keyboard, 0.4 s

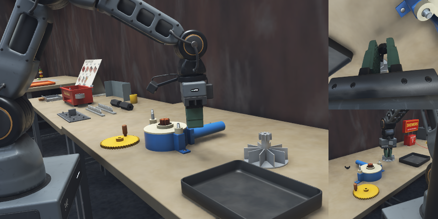R 61 184 737, 0 100 0, -2 0 100, 15. Base. Camera 279, -2 20 98, 100 8 0

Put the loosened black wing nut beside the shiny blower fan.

> d16 f35 s27 q17 x15
